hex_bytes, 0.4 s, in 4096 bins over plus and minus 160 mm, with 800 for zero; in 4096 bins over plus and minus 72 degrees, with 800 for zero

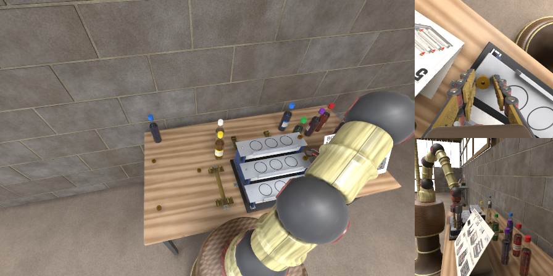R 525 866 440, 0 100 -1, -64 0 -77, 33. Base. Camera 1716, 0 77 63, 100 0 0

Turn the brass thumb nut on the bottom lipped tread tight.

8137FC80480B7FB24FC08800800800
